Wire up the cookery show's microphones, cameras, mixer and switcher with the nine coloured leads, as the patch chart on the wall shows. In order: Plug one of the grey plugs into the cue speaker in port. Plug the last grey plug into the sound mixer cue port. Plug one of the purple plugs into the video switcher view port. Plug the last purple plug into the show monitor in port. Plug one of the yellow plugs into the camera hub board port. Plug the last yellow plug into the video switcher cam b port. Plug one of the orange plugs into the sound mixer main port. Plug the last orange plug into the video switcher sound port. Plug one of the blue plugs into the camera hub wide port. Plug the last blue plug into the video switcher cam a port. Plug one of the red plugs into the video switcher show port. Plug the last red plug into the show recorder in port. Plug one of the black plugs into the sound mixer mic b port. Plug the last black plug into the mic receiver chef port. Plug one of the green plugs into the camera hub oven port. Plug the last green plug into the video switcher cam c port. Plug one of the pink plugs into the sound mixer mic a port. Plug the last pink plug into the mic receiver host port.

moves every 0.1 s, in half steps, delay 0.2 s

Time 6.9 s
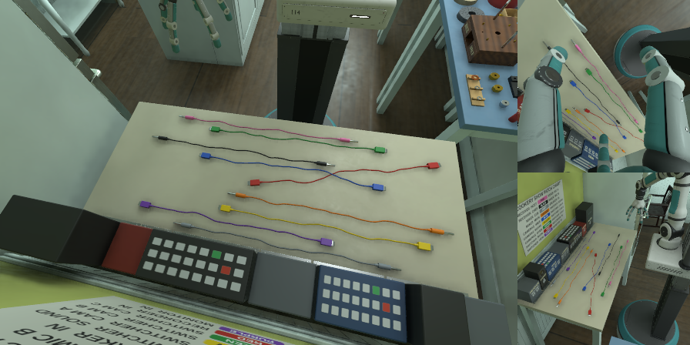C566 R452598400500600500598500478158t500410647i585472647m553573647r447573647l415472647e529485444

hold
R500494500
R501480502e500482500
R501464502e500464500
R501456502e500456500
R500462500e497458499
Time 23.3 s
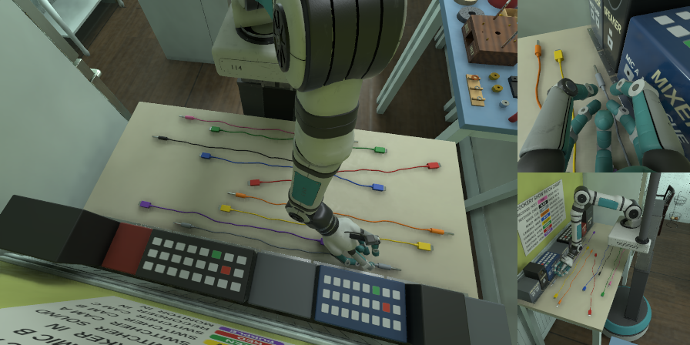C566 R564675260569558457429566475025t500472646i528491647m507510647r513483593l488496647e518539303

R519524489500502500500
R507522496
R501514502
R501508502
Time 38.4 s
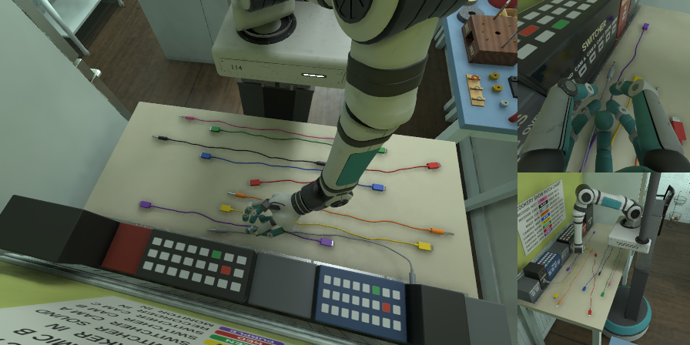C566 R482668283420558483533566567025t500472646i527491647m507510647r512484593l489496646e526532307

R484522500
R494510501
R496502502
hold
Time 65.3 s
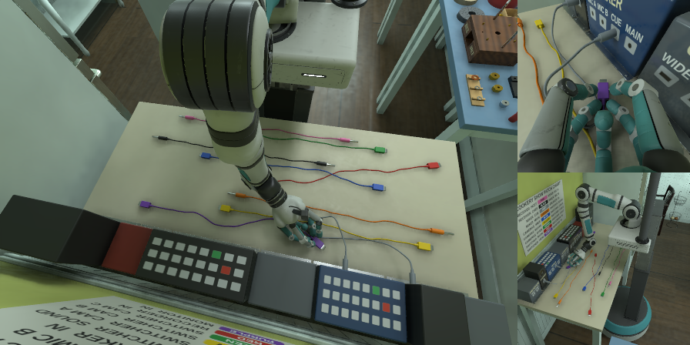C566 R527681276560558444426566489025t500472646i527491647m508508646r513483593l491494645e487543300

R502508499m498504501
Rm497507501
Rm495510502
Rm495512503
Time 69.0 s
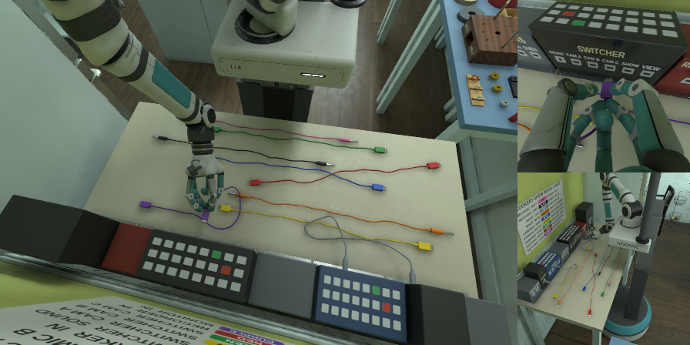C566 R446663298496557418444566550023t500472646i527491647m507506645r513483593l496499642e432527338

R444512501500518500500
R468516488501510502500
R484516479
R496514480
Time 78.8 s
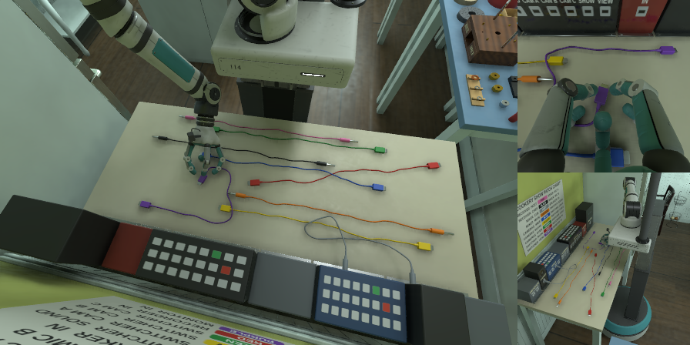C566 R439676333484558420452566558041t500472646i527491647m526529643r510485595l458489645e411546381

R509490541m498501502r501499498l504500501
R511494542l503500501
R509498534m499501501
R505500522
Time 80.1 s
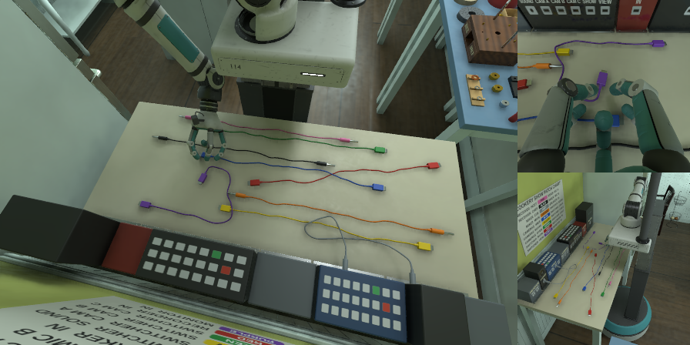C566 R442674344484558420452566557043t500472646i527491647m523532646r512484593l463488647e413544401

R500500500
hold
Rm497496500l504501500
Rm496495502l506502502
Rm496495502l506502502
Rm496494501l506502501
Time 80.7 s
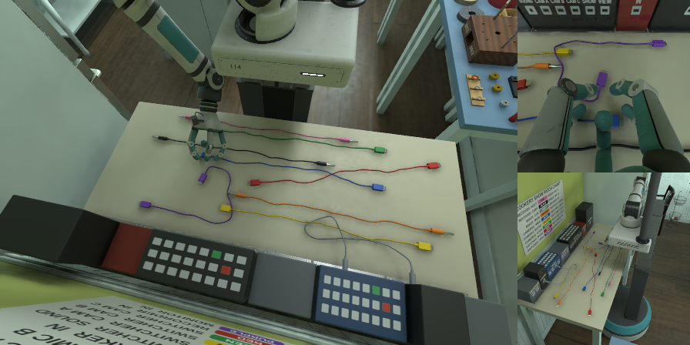C566 R442674344484558420452566557041t500472646i527491647m522530647r512484593l465489647e413544401

Rm496494501l507502501
Rm496494501l507502501
Rm496494501l507502501
Rm496494500l507502500
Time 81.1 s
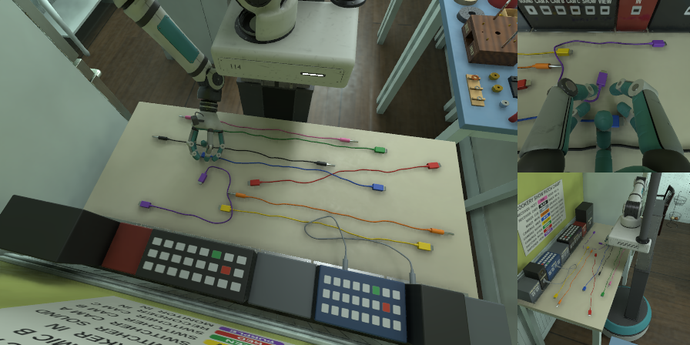C566 R442674344484558420452566557036t500472646i527491647m517524649r512484593l472491649e413544401

Rm495493499l509503499
Rm494492498l510503498
Rm494492497l510503497
Rm496494498
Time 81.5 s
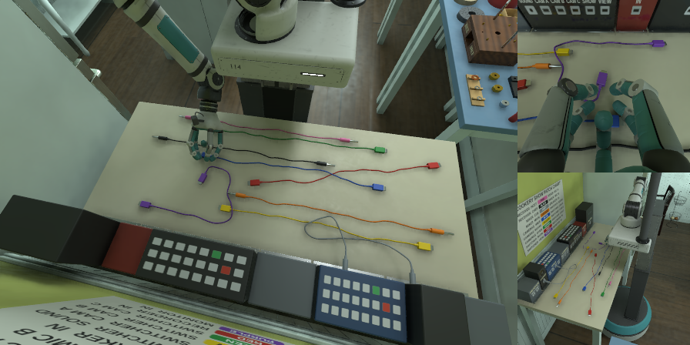C566 R442674344484558420452566557030t500472646i527491647m512517649r512484593l480494649e413544401

hold
hold
R502500492500504500500
R503500485500508500500
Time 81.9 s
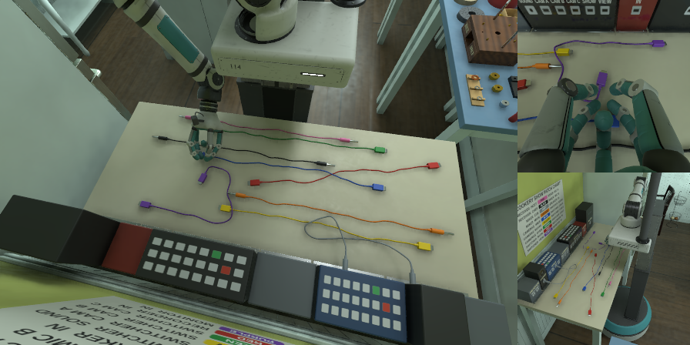C566 R442674344484558420452566557025t500472646i527491647m508510647r512484593l488496647e413544401

R504504470500514500500
R505508459500522500500
R506516456500522500500
R505524463500518500500
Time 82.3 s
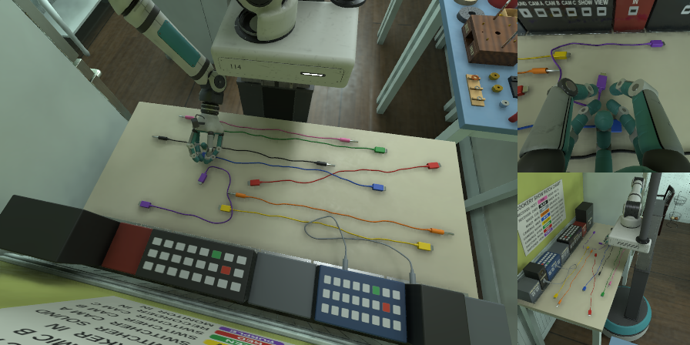C566 R442674339478558421457566561025t500472646i527491647m507510647r512484593l488496647e410548388

R503528476499512503500
R499526487499506503500
R500518496
R500512500
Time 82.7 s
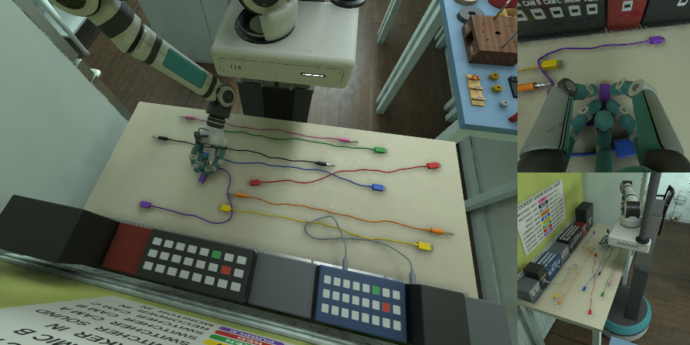C566 R442680332469557424464566565025t500472646i527491647m507510647r512484593l488496647e411557371

R499508498m498504501r500499500l496503501
R499506498m496508502l494506502
Rm494511502r500500503l491509503
Rm495512503r500501504l489508504
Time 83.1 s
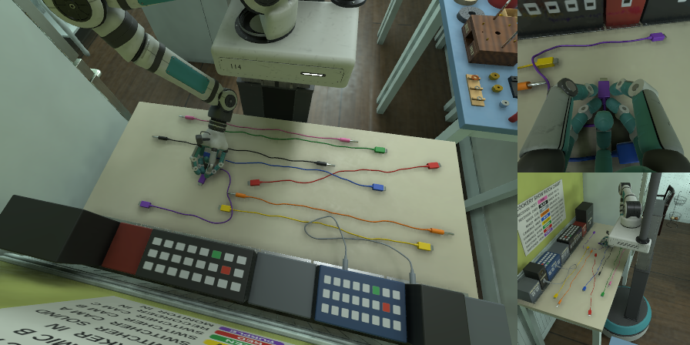C566 R442681332468557424464566566025t500472646i527491647m509506646r512483592l491493645e411558371

Rm496513504l487508504
Rm492508502r499502501l494510502
Rm487492491r499502499l512509491
Rr499502497
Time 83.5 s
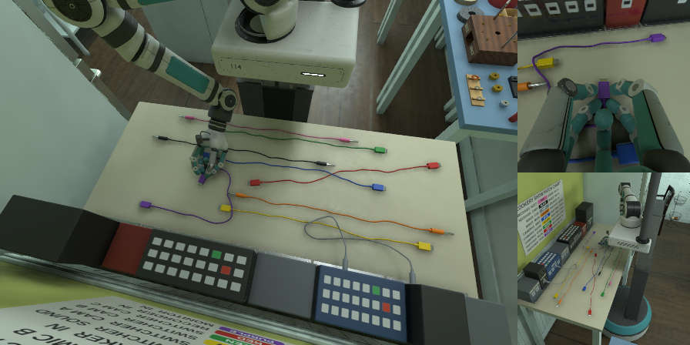C566 R442681332468557424464567565024t500472646i527491647m508507646r513483595l491495646e411558371

R501508497502500499500m489494492l510508492
Rm490496494r499501500l507508494
R499504498m490497495r499500504l506508495
Rr499500507
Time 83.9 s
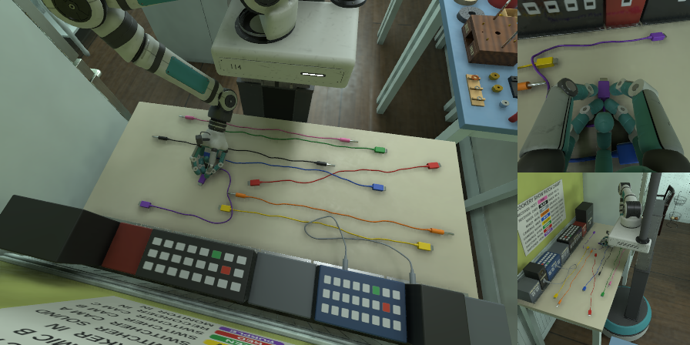C566 R442681332468558425464566566022t500472646i527491647m507505644r512484590l494496644e411558370

hold
hold
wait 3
R499498498
R499490498
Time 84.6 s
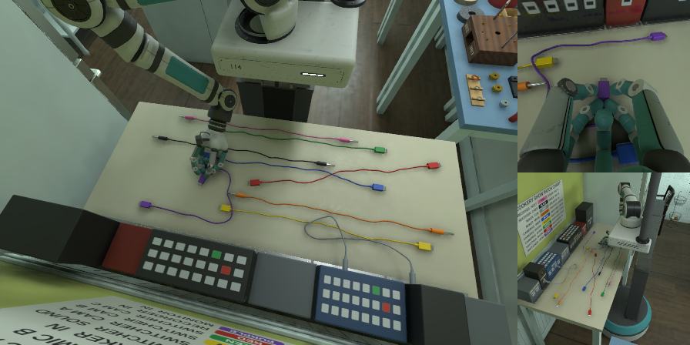C566 R442681332468558425464566566023t500472646i527491647m506505644r513483594l493496644e411558370

R500468496r500500498
R500446491498498501500m491493493l510506493
R494432476500496500500m490491492l511506492
R490428460500494500500
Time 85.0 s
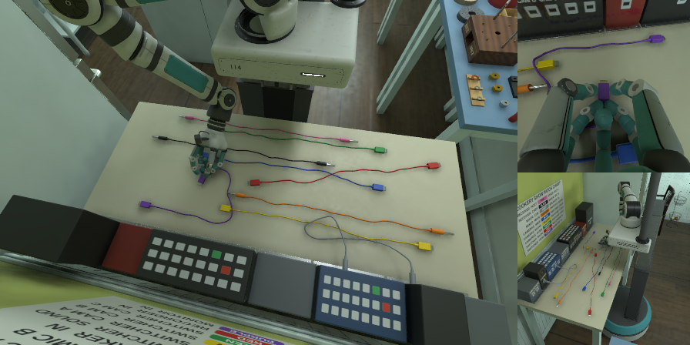C566 R441677331468558425464566566022t500472646i527491647m505508645r512483595l491498645e412551368

R482442437500490500500m489491491l512507491
R476462419498486501500
R472484408498484501500
R471502406500484500500
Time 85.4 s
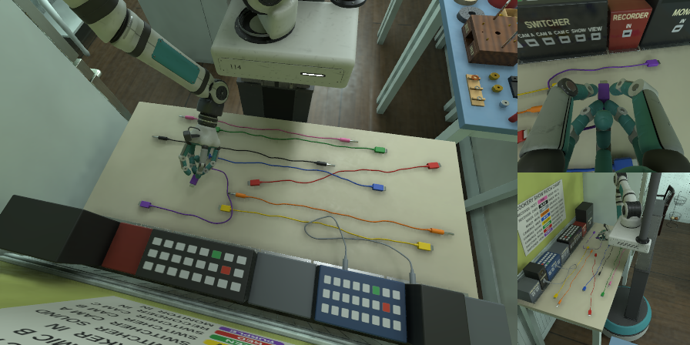C566 R438664321473558423460566564023t500472646i527491647m504508645r512483593l492498645e422532353

R474512416500488500500
R480514431500492500500
R487518452500494500500
R492518468
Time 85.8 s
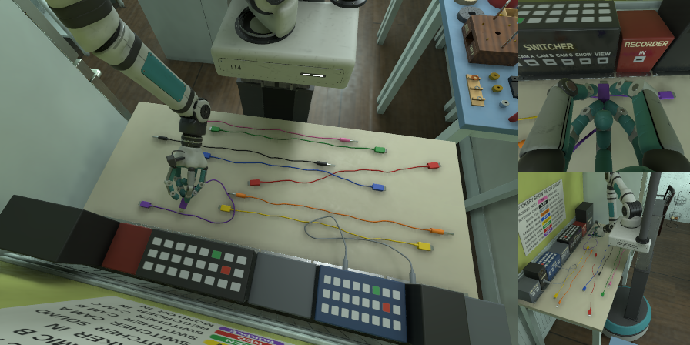C566 R433665301481558420454566559023t500472646i527491647m504508645r512483593l492498645e430529340

R495514478
R499512485
R500506491
R499502498
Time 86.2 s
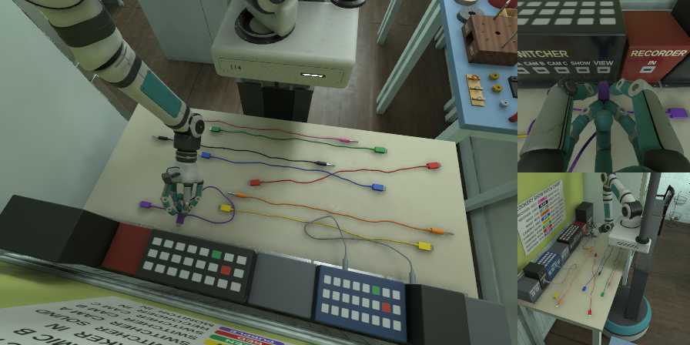C566 R431668294482558420453566558023t500472646i527491647m504508645r512483593l492498645e431532336

hold
hold
hold
hold
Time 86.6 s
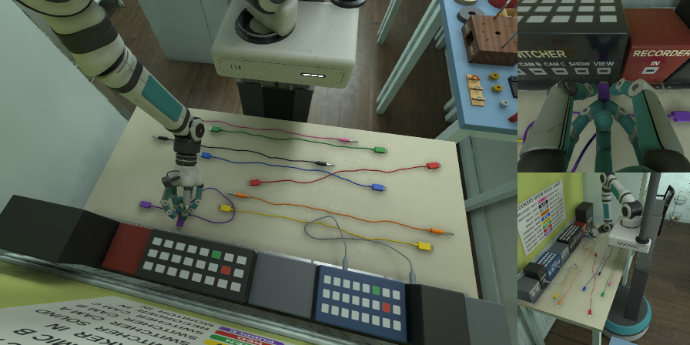C566 R431669293482558420453566558023t500472646i527491647m504508645r512483593l492498645e431532336

hold
hold
R502496504
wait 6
R499500498496500500500
R500500496494500501500
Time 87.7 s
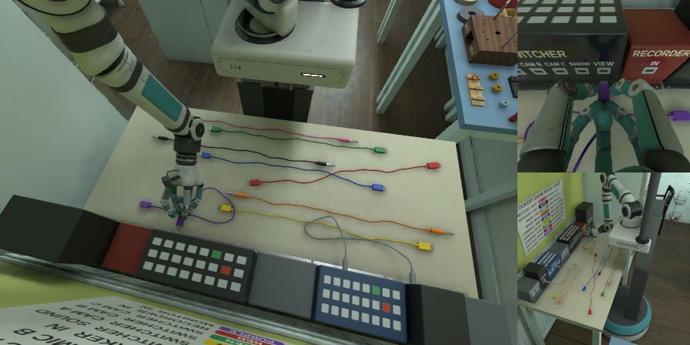C566 R431669293482558420453566558023t500472646i527491647m504508645r512483593l492498645e432532336

R497502490490500503500
R497502486489498504500
R496500484489498504500
R497498486490500503500
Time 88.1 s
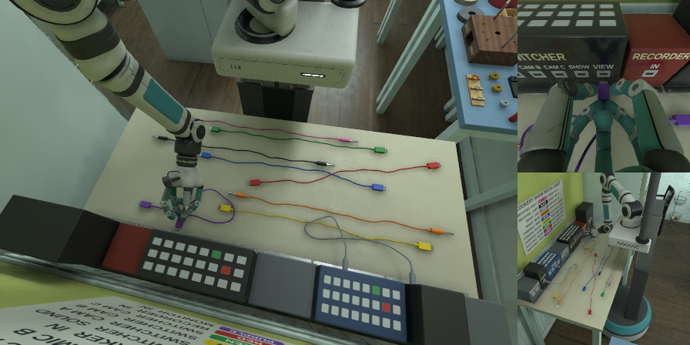C566 R430669291482552417451569554023t500472646i527491647m504508645r512483593l492498645e430536335

R498498488
R500498491
R499496489
hold
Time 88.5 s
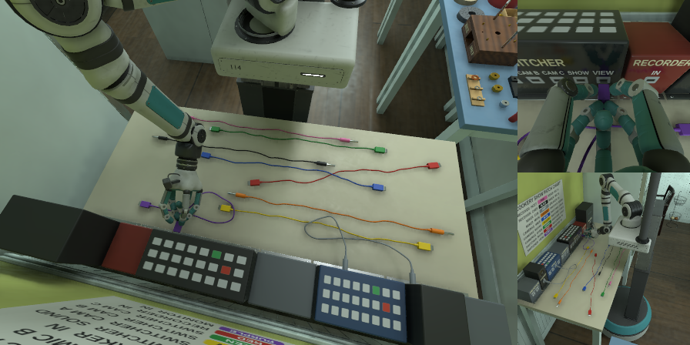C566 R429669289481549415450570551023t500472646i527491647m503509645r512483593l491500644e430538334

R497498490m491489491l513505491
Rl513504491
hold
hold
R499498494
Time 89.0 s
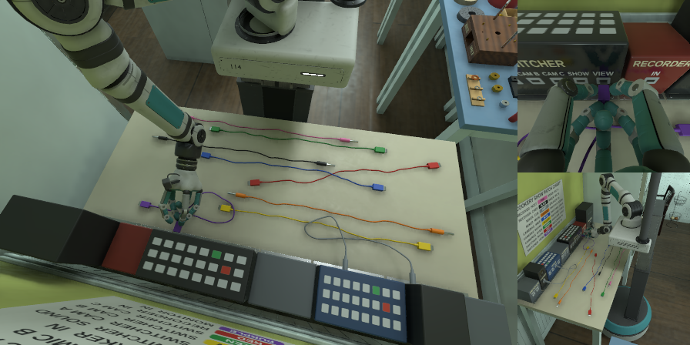C566 R429669289481549415451570551023t500472646i527491647m503509644r512483593l491500644e431538334

R501498497
R502500504
R503500514
R505500522
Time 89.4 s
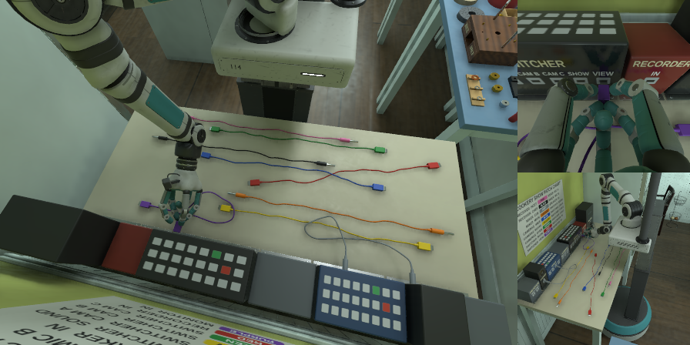C566 R429669289481549415450570551023t500472646i527491647m504508644r512483593l491499644e430538334

R506498524m489491491l512507491
R505498518m489492491l512508491
R502498512
hold
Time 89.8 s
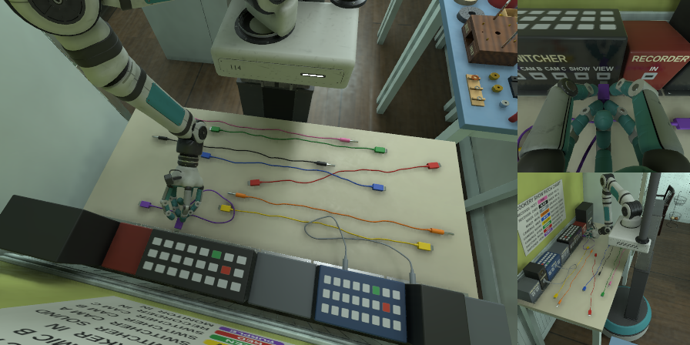C566 R430669293481548414450570551022t500472646i527491647m504508644r512483593l491498644e428539337

R502500504l512508491
hold
hold
hold
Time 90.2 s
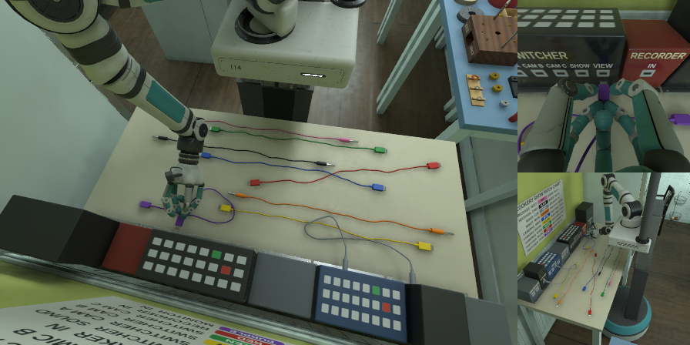C566 R430669293481548415450570551023t500472646i527491647m504508644r512483593l491499644e428539337

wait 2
R501496497
R501496493499500503500
R499496489497500504500
R499496485497500504500
R498496483497500504500
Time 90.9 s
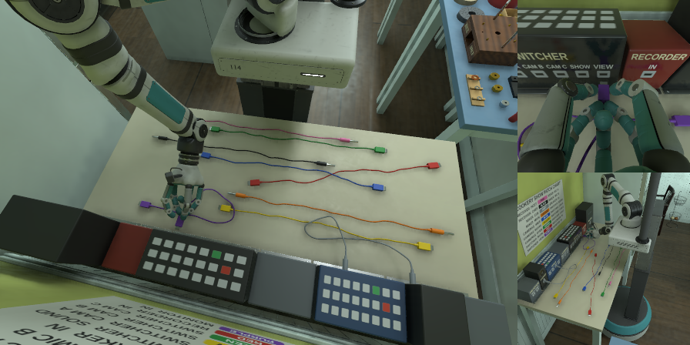C566 R430669292481548414449570550023t500472646i527491647m504508644r512483593l491499644e429539336

R498496483
R498496488
R498496492
R498496492
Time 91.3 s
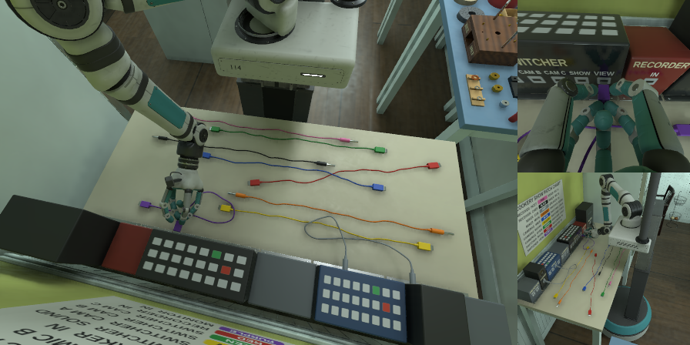C566 R430669288480546414448570549023t500472646i527491647m504508644r512483593l491499644e430539333

R498498492498500501500
hold
hold
hold
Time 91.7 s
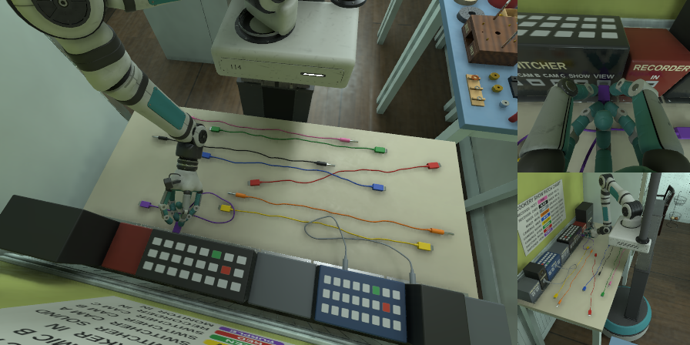C566 R429668288480546414448570549023t500472646i527491647m503510644r512483593l490501644e431539333

R498498492
R498498488
R496496484
R496494480
R494496476
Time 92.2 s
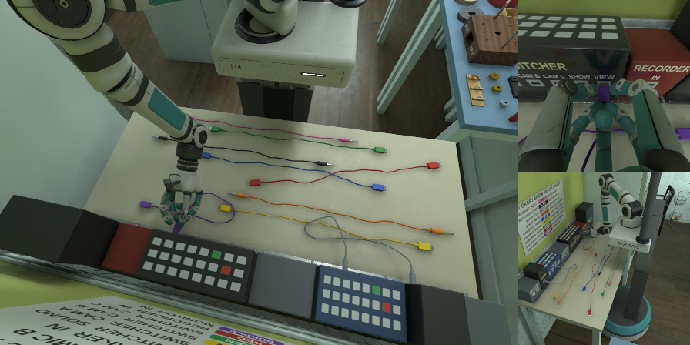C566 R429668287480546414448570550024t500472646i527491647m502510644r512483593l490501644e431538333

R495498478
R494498481
hold
hold
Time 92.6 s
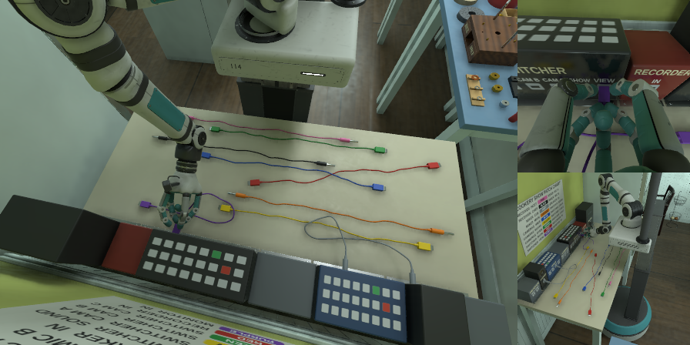C566 R429668286480547414449570550024t500472646i527491647m502511644r512483593l490502644e432537332

R495500487
R496502493
R498504496
R500502500
R500500500
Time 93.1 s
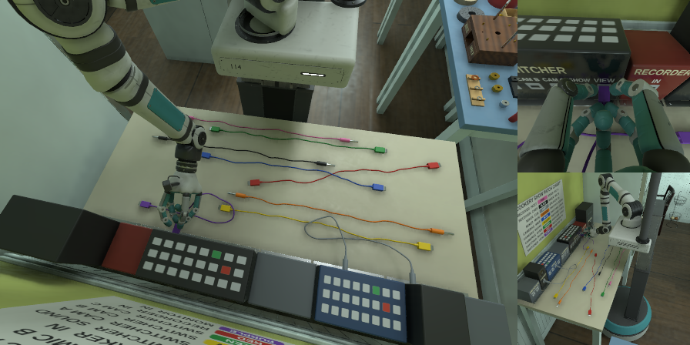C566 R429668286480546414448570550024t500472646i527491647m503510644r512483593l490501644e432538332

R500500500
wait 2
Rm504506500l494498500
hold
Rl493498500
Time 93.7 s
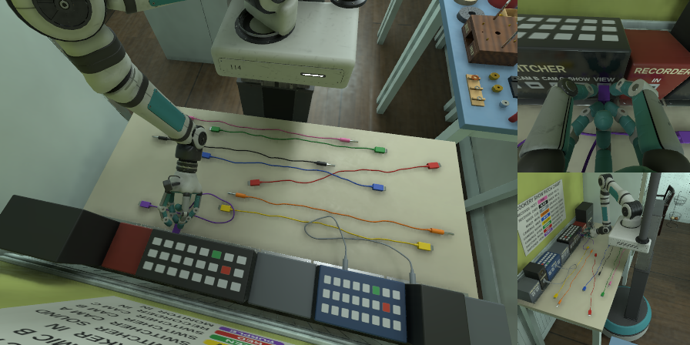C566 R429668286480546414448570549023t500472646i527491647m503509644r512483593l491500644e431538332

Rl493498500
Rm500499501l498499501
Rm499495501l504499501
Rm498494500l507500500
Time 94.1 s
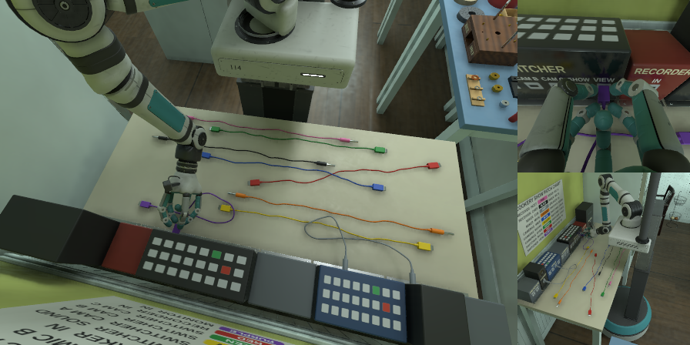C566 R429668286480546413448570549028t500472646i527491647m507515644r512483593l483498643e431539332

Rm499496501l507500500
Rm500499502l503500501
Rm499496501l504500500
Rm499495500l506500500
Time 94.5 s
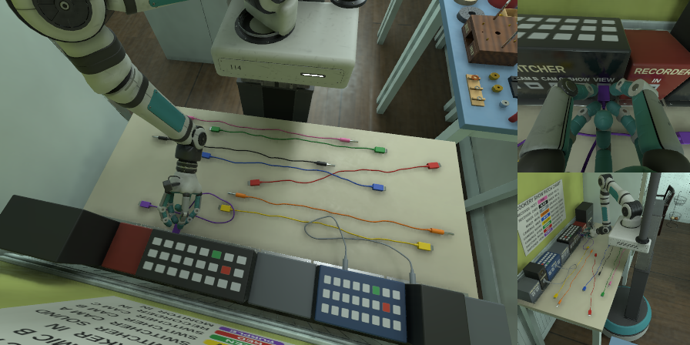C566 R429668286480546413448570549025t500472646i527491647m507511646r512483593l488497645e431539332

Rm500495500l507500499
R500498500m500495499l506500499
R498492501m500496497l504499499
R499484503m500498498l503499499
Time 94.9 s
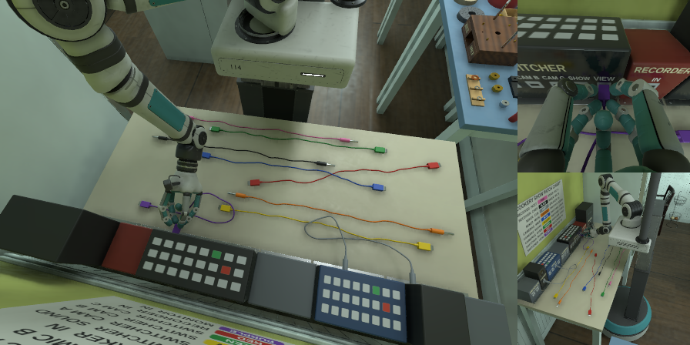C566 R429668287480546414448570549025t500472646i527491647m507510648r512483593l490497647e431539333

R500474509500504500500
R501468513502508499500m499503500l498501499
R499472514504516498500
R496480514503526496500
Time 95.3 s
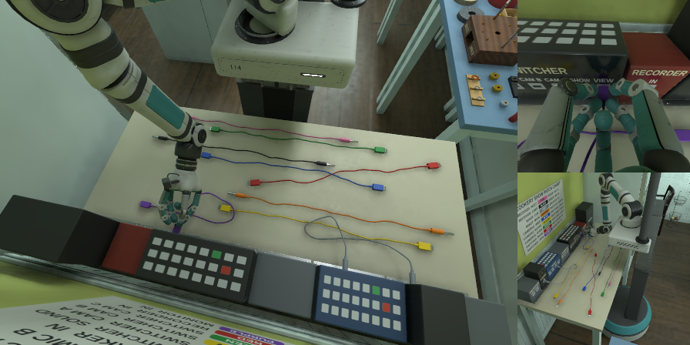C566 R429664288478547414450570551024t500472646i527491647m507508646r512483593l492496646e432534334

R494490515504532495500m500501501
R493494513504534495500
R491496512504536495500
R491498512506538494500
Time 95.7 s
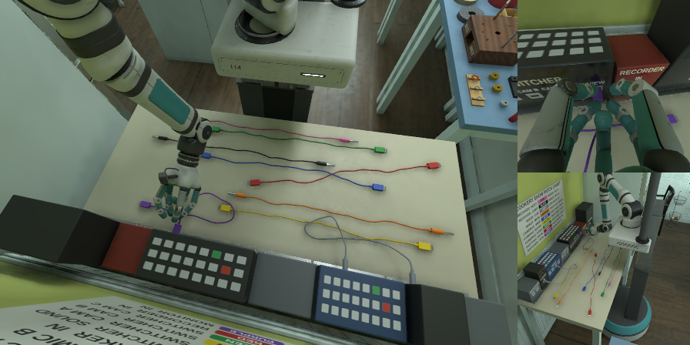C566 R427661291464550421462570561025t500472646i527491647m507510647r512483593l488497646e439529328

R491498512506538494500
R491496512505538497500
R491498512505538497500
R491500512504538495500
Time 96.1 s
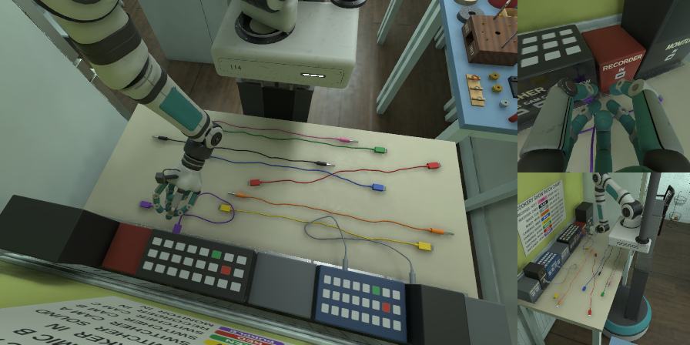C566 R425661293447554435483568571025t500472646i527491647m507510647r512483593l488497646e450526321

R489502513503538496500
R488504511502538499500
R490506510502538499500
R490508510502538499500
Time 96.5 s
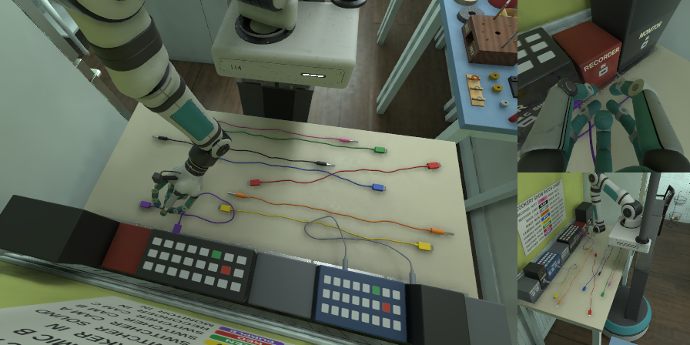C566 R422662296433557453505567574025t500472646i527491647m507510647r512483593l488497646e460525315

R488508511501538502500
R488508511501538502500
R488510511500538500500
R488510511500538500500
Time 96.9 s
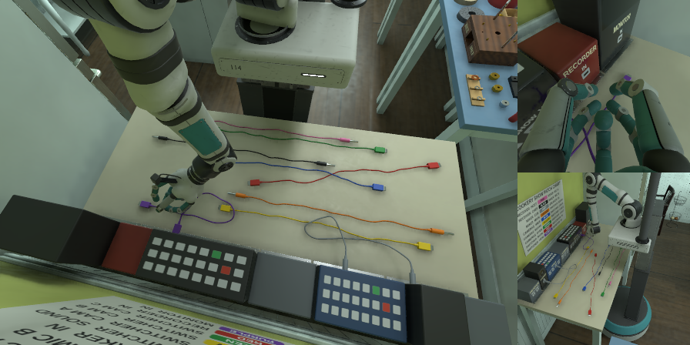C566 R419663299422557474525566570025t500472646i527491647m507510647r512483593l488497646e467526311

R487514509500534500500
R483520507502528499500
R479528507502518499500
R478534505500510500500
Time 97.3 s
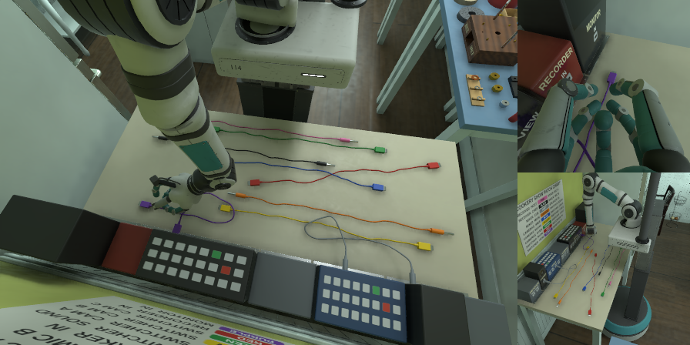C566 R416666301418557494542567561025t500472646i527491647m507510647r512483593l488497646e469529309

R482532505
R488522502
R492510502
R496504502
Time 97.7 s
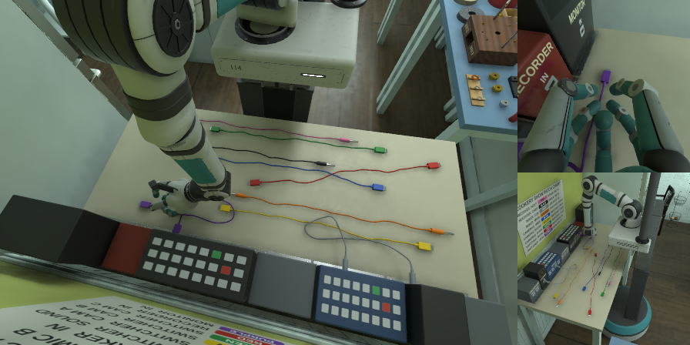C566 R412673302418557500547566559025t500472646i527491647m507510647r512483593l488497646e466536308

hold
hold
hold
R489498501
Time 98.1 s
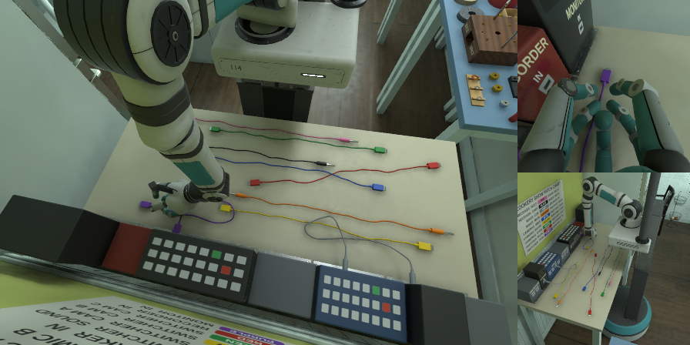C566 R412674302418557500546566559025t500472646i527491647m507510647r512483593l488497646e465537308

R478500501
R462504502500502500500
R454510503
R455516502
